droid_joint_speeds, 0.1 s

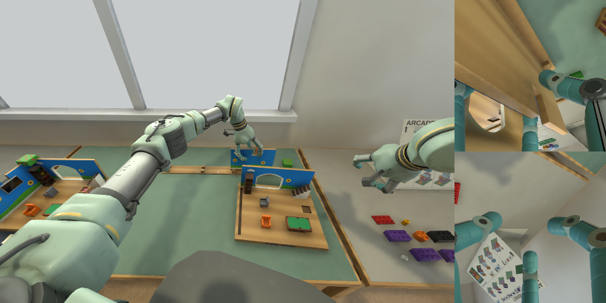R joints 105 54 -99 115 91 -88 76, 580 -281 229, 59 -4 -80, 78 28 56, 49, tips 0 -41 146, 25 15 147, -24 14 147. L joints 85 16 -85 45 -106 88 17, 688 99 112, 11 -36 -93, 96 28 0, 44, tips 0 19 147, 31 -18 147, -31 -18 147. Torso joints 302. Base. Camera 109 25 589, 74 24 -63, 31 -95 0

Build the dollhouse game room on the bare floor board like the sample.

[0.00, 0.00, 0.00, 0.00, 0.00, 0.00, 0.00, 0.66, 0.000, 0.000, 0.000, 0.000, 0.000, 0.000, 0.000, 0.000, 0.000, -0.06, -0.08, 0.00, -0.15, 0.01, -0.05, -0.07, 0.69, 0.000, 0.000, 0.000, 0.000, 0.000, 0.000, 0.000, 0.000, 0.000, 0.000, 0.000, 0.000, 0.00]
